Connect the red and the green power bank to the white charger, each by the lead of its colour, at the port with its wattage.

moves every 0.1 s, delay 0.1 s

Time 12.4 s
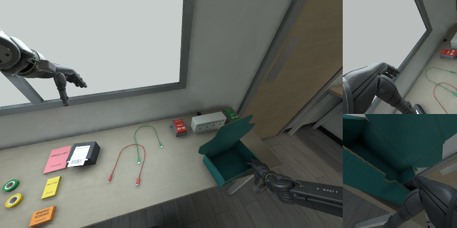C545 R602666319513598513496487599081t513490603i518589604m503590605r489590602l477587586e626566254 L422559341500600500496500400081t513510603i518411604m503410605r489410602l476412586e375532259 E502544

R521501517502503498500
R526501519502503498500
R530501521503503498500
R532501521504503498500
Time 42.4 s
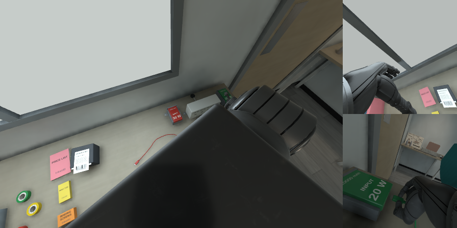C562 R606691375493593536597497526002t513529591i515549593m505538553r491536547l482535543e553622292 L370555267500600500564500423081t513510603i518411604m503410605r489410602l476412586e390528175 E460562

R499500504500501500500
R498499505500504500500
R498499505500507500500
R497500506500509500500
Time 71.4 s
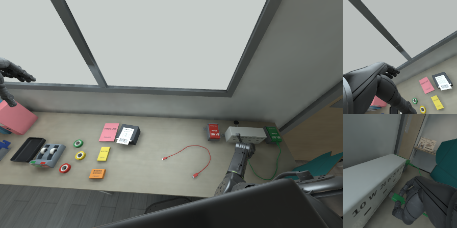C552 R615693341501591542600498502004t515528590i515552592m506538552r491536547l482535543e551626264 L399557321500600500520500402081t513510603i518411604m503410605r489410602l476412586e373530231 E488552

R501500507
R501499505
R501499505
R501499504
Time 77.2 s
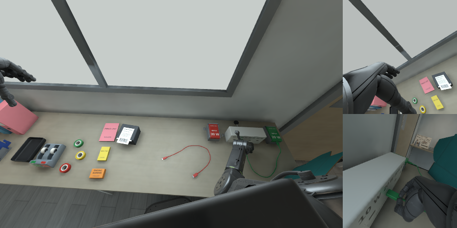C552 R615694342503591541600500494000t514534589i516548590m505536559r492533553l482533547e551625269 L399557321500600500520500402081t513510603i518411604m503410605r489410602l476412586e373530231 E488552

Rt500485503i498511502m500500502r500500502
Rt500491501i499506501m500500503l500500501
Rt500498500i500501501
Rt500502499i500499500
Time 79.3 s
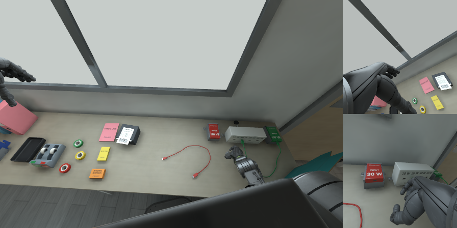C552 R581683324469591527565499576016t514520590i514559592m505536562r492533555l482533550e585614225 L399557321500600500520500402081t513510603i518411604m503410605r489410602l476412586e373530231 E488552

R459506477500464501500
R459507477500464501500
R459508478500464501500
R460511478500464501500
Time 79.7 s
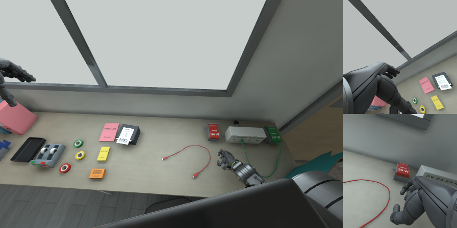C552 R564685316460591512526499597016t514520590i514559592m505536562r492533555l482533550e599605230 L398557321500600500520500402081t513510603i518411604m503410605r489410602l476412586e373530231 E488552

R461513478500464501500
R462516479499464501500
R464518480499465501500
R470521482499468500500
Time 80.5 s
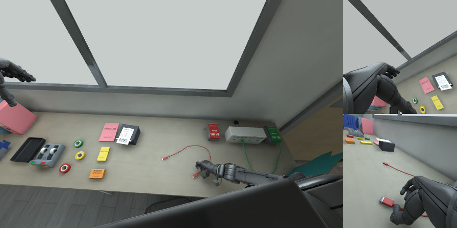C552 R539698301463591479451500587016t514520590i514559592m505536562r492533555l482533550e606601263 L399557321500600500520500402081t513510603i518411604m503410605r489410602l476412586e373530231 E488552

hold
hold
hold
hold
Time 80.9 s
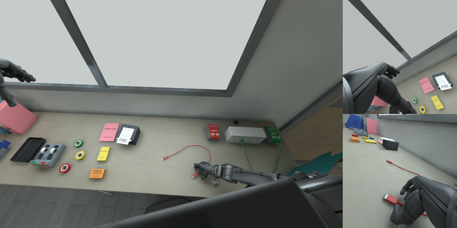C552 R538701301464591478448500586016t514520590i514559592m505536562r492533555l482533550e604603266 L399557321500600500520500402081t513510603i518411604m503410605r489410602l476412586e373530231 E488552

R499500498
R497501496
R496501495
R496502495
R495502496
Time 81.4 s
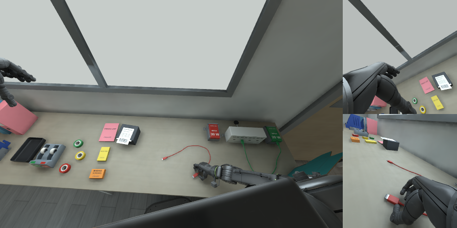C552 R537701300464591478448500586016t514520590i514559592m505536562r492533555l482533550e604604265 L399557321500600500520500402081t513510603i518411604m503410605r489410602l476412586e373530231 E488552

R496503496500501499500
R497504497
R498505497
R499505499
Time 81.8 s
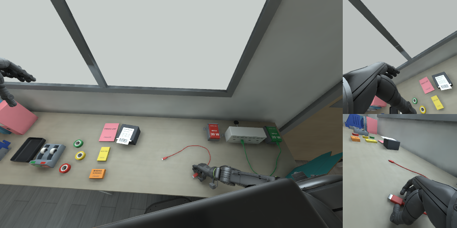C552 R536702299464591478449500586016t514520590i514559592m505536562r492533555l482533550e602605263 L399557321500600500520500402081t513510603i518411604m503410605r489410602l476412586e373530231 E488552

R500505499
R500504499
R500504499
R500504499
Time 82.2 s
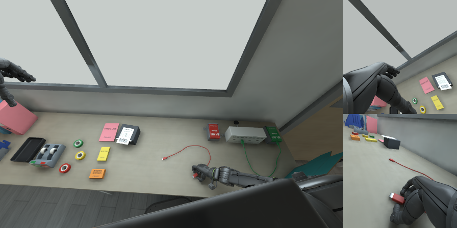C552 R535704299464591478449500586016t514520590i514559592m505536562r492533555l482533550e601607263 L399557321500600500520500402081t513510603i518411604m503410605r489410602l476412586e373530231 E488552

R501503499
R501499499
hold
hold
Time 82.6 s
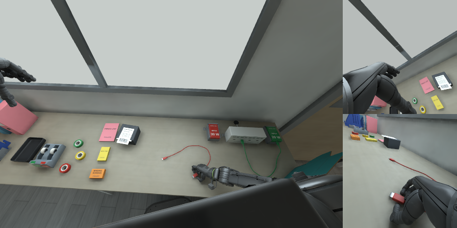C552 R535705299464591479449500586016t515520590i514559591m505536562r492533555l482533550e601607264 L399557321500600500520500402081t513510603i518411604m503410605r489410602l476412586e373530231 E488552

Ri499500500
hold
hold
Rt500504500i500496500
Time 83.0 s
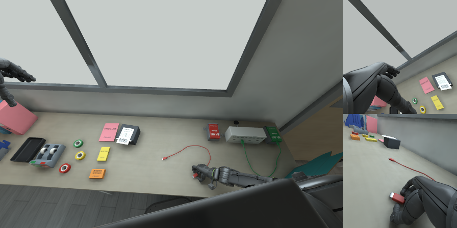C552 R535704299464591478449500586016t514520590i514559591m505536562r492533555l482533550e601607263 L399557321500600500520500402081t513510603i518411604m503410605r489410602l476412586e373530231 E488552

R500499500t500505500i500495500
hold
Ri500495500
R501499499i500495500
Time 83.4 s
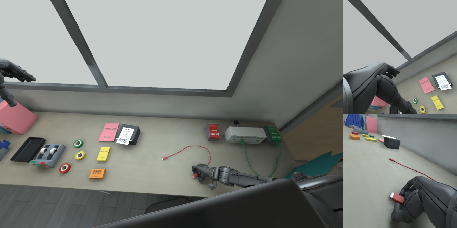C552 R535704299464591478449500586010t514524590i514555592m506536562r492533555l482533550e601607263 L399557321500600500520500402081t513510603i518411604m503410605r489410602l476412586e373530231 E488552

Rt500501500i501495500
Rt500502500i501495500
R500500499t500505498i501494497
Rt502516491i503485489m500500498r500501498l500500498
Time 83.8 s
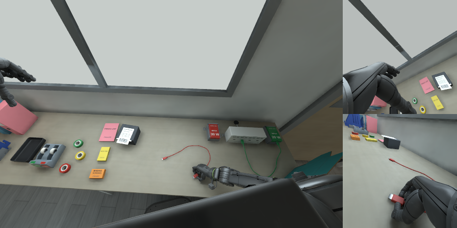C552 R535704299464591478449500586006t514525591i515551592m506536562r492533555l482533550e601606263 L399557321500600500520500402081t513510603i518411604m503410605r489410602l476412586e373530231 E488552

Rt504525483i506478481m500500497r500500497l501500498
Rt504527481i506477479
Rt504528480i506475478m500500497r500500498l501501498
Rm500500497r500500498
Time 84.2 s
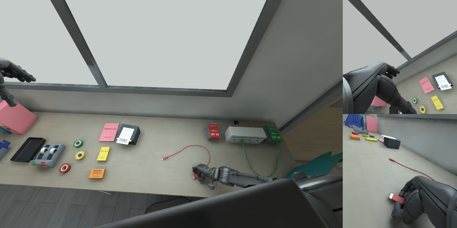C552 R535704299464591478449500586005t515526590i515550592m506536560r492534553l482533548e601607263 L399557321500600500520500402081t513510603i518411604m503410605r489410602l476412586e373530231 E488552

Rr500500498l500500498
Rm500500497r500500498l500500498
R502498500
R509491502i507474477m500500497r500500498l500500498
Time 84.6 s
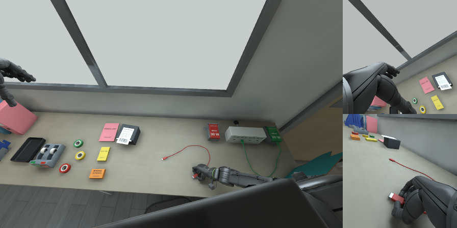C552 R535704299464591478449500586004t516527591i515551592m506537557r492534551l482533546e601607263 L399557321500600500520500402081t513510603i518411604m503410605r489410602l476412586e373530231 E488552

R519482505500503500500
R534475509500512500500
R547473513500522500500m500501499r500501499l500501499
R557474516500529500500
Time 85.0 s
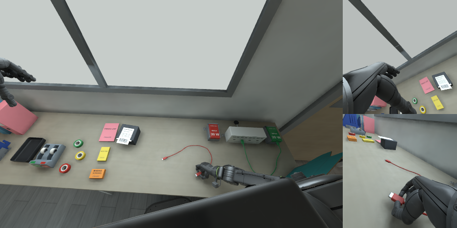C552 R541699301463591480453501588004t516527591i515551592m506537554r492534549l482533544e606602261 L399557321500600500520500402081t513510603i518411604m503410605r489410602l476412586e373530231 E488552

R561477517500532500500
R562479518500533500500
R562482518499533500500r500501499l500501499
R562484518499533500500
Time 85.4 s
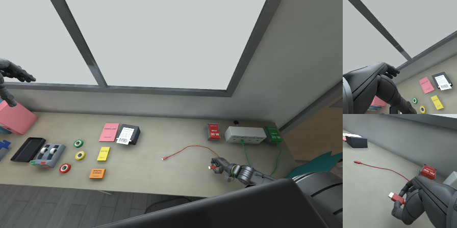C552 R561690308458591494489501599005t516527591i515551592m506537553r492534548l482534543e611596245 L398557321500600500520500402081t513510603i518411604m503410605r489410602l476412586e372530231 E488552

R562486518500534499500
R561487517500534499500
R560489517500534500500
R559491517499534500500
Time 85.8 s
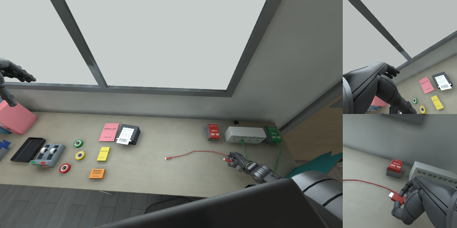C552 R583685315459591510529503596005t516527591i515551592m506537553r492535547l482535543e609596233 L398557321500600500520500402081t513510603i518411604m503410605r489410602l476412586e373530231 E488552

R559494518499534500500
R558496519499534500500e476524500
R557500520500534500500e475527509
R555504521500533500500
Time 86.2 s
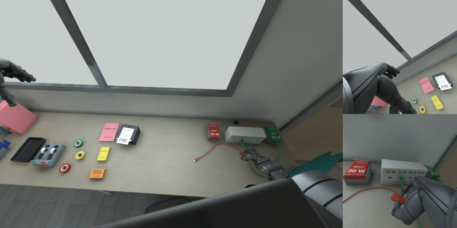C552 R605682323466591524565504576005t516527591i515551592m506537553r492535547l482535543e602602230 L398557321500600500520500402081t513510603i518411604m503410605r489410602l476412586e373530231 E488552

R552509521499533500500
R544516520499529500500
R534522518499523500500
R520524514
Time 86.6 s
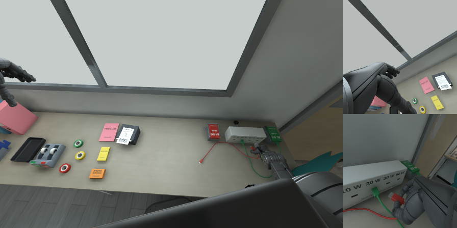C552 R624684331477591535589505545005t516527591i515551592m506537553r492535547l482535543e594612239 L398557321500600500520500402081t513510603i518411604m503410605r489410602l476412586e372530231 E488552

R510520509500506499500
R504513504
hold
hold
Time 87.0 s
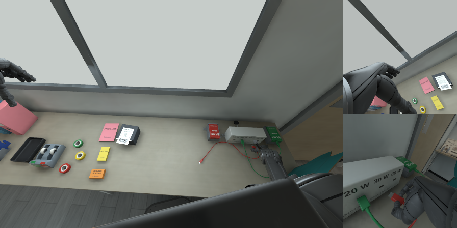C552 R630692335481591537594505535005t516527591i515551592m506537553r492535547l482535543e590616248 L399557321500600500520500402081t513510603i518411604m503410605r489410602l476412586e372530231 E488552

hold
hold
R499501503500503499500
R498501505500507499500
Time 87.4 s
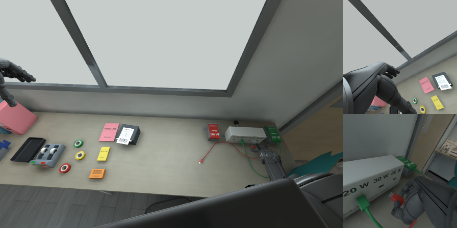C552 R630692335482591537594505535005t516527591i515551592m506537553r492535547l482535543e589616249 L399557321500600500520500402081t513510603i518411604m503410605r489410602l476412586e373530231 E488552

R497501507500510498500
R496501508500513497500
R495502508500514496500
R495502508500515496500
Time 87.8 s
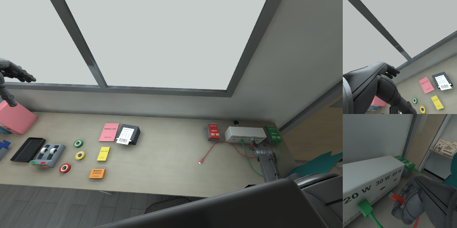C552 R629692337488591539597503524005t516527591i515551592m506537553r492535547l482535543e583620253 L398557321500600500520500402081t513510603i518411604m503410605r489410602l476412586e372530231 E488552

R496501508500513496500
R498500508500512497500
R499500507500509498500
R499500506500506498500t501526479r499501500
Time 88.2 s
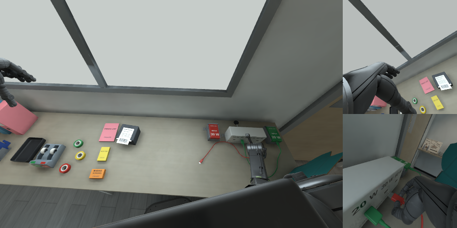C552 R628693341499592540600498508004t516527591i515551592m506537553r492535547l482535543e574623260 L399557321500600500520500402081t513510603i518411604m503410605r489410602l476412586e373530231 E488552

R500500503500503499500
hold
R501500501
R501500503t503526480i507472476
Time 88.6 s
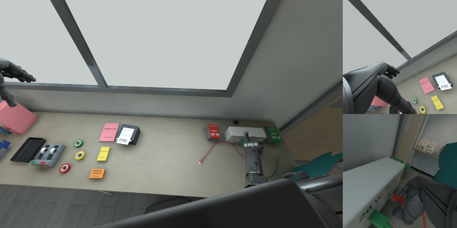C552 R628693342502592540600497502004t514528590i515551592m506537553r491536547l481535542e572623263 L399557321500600500520500402081t513510603i518411604m503410605r489410602l476412586e373530231 E488552

R501499505
R500499505
hold
hold
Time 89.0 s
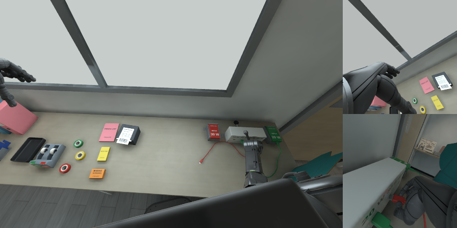C552 R628693344502592540600497502004t512528590i515552593m506537553r491536547l481535542e572623265 L399557321500600500520500402081t513510603i518411604m503410605r489410602l476412586e373530231 E488552

hold
R501500501
hold
hold
R500500497t507525482i507472475
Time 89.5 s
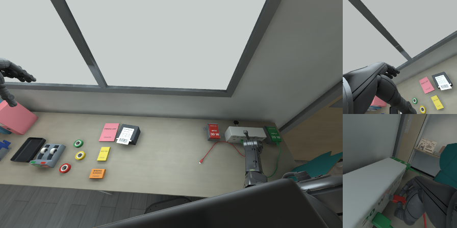C552 R628693344502592540600497502004t511528590i515552593m506537553r491536547l481535542e572623265 L398557321500600500520500402081t513510603i518411604m503410605r489410602l476412586e373530231 E488552

R500499493
R500499493
R500498494
hold
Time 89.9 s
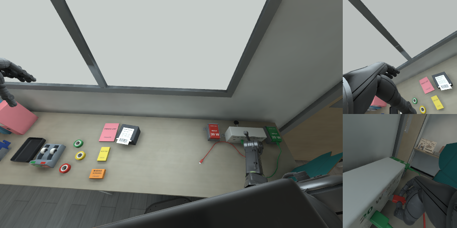C552 R628693342502592540600497502004t512528590i515552593m506537553r491536547l481535542e571623263 L399557321500600500520500402081t513510603i518411604m503410605r489410602l476412586e373530231 E488552

hold
hold
hold
hold
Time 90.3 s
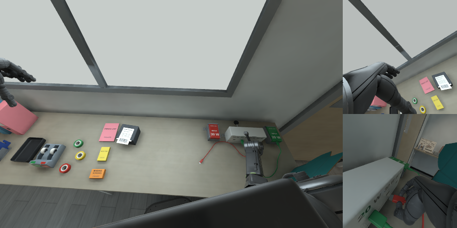C552 R628693342502592540600497502004t512528590i515552593m506537553r491536547l481535542e571623262 L399557321500600500520500402081t513510603i518411604m503410605r489410602l476412586e373530231 E488552

hold
hold
R500500500501503500500
R499500500503506500500
R499499501504509500500
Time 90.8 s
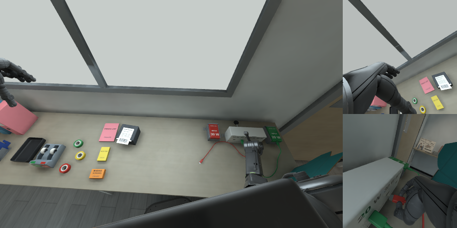C552 R628693342503591541600497500004t512528590i515552593m506537553r491536547l481535542e571623263 L399557321500600500520500402081t513510603i518411604m503410605r489410602l476412586e373530231 E488552

R499499501505511500500
R500499501505512499500
R499500501505511499500
R500500501504508499500
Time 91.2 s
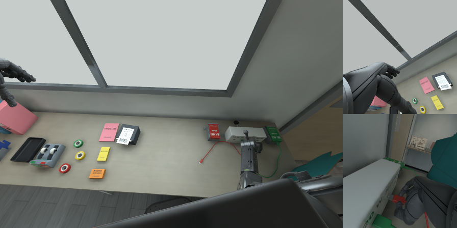C552 R628693343509589545599497487004t512528590i515552593m506537553r491536547l481535542e567624265 L399557321500600500520500402081t513510603i518411604m503410605r489410602l476412586e373530231 E488552

R500500500502505500500
R500500500501503500500
hold
R500500501
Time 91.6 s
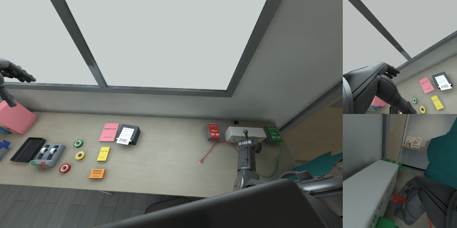C552 R628693343512587547598497480004t512528590i515552593m506537553r491536547l481535542e565624267 L399557321500600500520500402081t513510603i518411604m503410605r489410602l476412586e373530231 E488552

R501499503
R501499504
R501499504
Rt508525482
